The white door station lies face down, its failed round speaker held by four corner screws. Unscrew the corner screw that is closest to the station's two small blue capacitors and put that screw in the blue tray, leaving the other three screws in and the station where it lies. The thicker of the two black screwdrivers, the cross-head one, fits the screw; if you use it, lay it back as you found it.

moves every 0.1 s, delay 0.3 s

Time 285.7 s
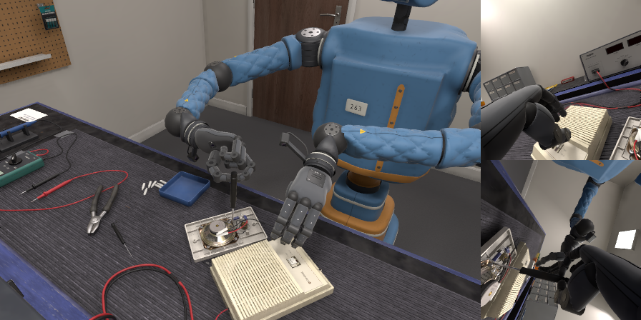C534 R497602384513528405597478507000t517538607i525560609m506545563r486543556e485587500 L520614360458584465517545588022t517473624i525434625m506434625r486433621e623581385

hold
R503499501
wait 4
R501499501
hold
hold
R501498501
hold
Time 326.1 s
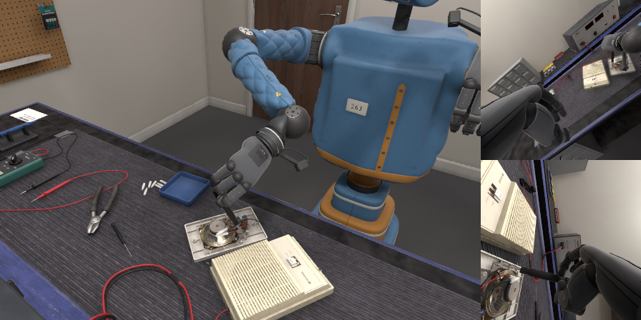C534 R489606376425566499478473406000t517538607i525560609m506545563r486543556e502556470 L602568383500600500555500583022t517473624i525434625m506434625r486433621e683551378

R500500502
hold
hold
hold
R501499501
R501500501
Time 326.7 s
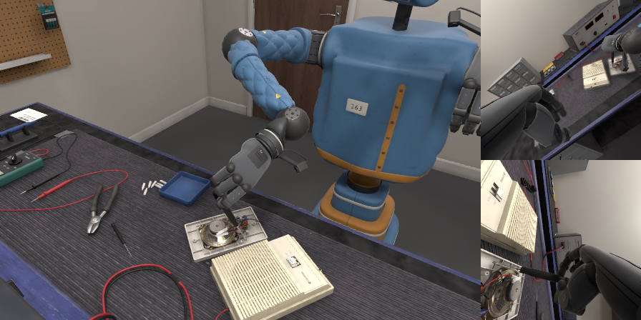C534 R489607376425566499478473406000t517538607i525560609m506545563r486543556e502556470 L602568383500600500555500583022t517473624i525434625m506434625r486433621e683551378

hold
R500500501
Rt501505498
hold
hold
R500497502
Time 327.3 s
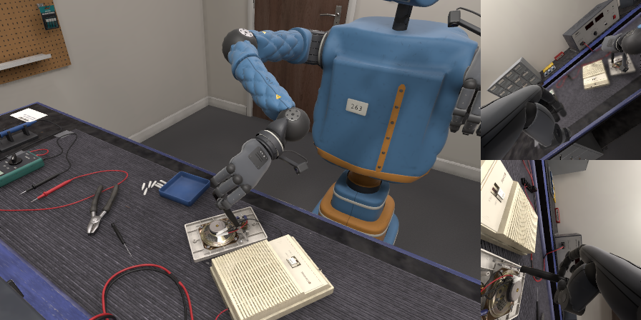C534 R489607376425566499478473406000t517538607i525560609m506545563r486543556e502557470 L602568383500600500555500583022t517473624i525434625m506434625r486433621e683551378

R500496502
R500495502
R500495501
R500495501
R499495501
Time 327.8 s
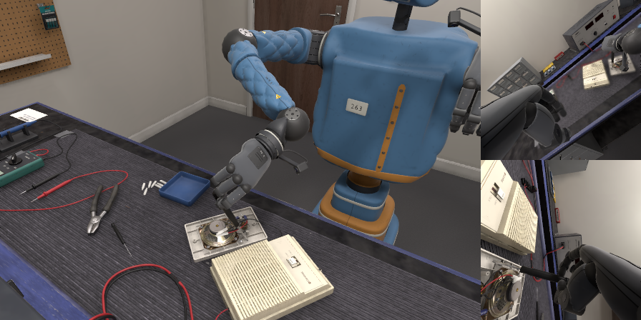C534 R489607376425566499478473406000t517538607i525560609m506545563r486543556e502556470 L602568383500600500555500583022t517473624i525434625m506434625r486433621e683551378

R499495501
R498496501
R499496501
R499496501
R498497500
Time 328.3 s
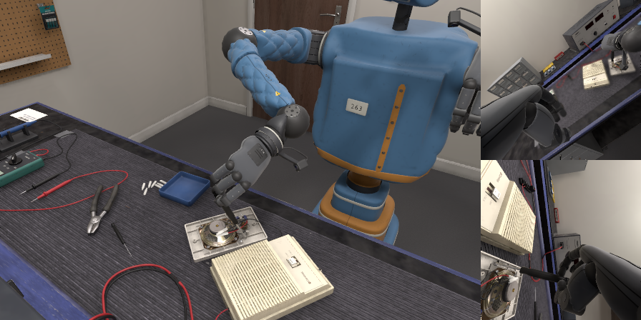C534 R489605376425566499478473406000t517538607i525560609m506545563r486543556e502556470 L602568383500600500555500583022t517473624i525434625m506434625r486433621e683551378

R496498500
R496499500
R496499500e502499498
R496499499
R497498499
